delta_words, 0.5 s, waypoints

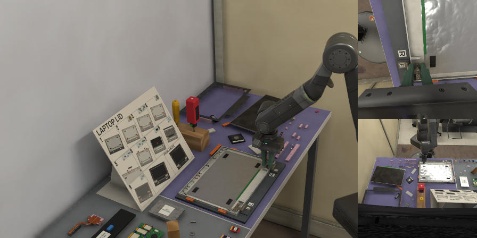R 265 1107 1462, 0 100 0, -84 0 54, 15. Base. Camera 1142, -4 52 86, 100 7 0

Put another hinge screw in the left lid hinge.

R right 21 up 25 away 23 cw 17 open 3 B500500500
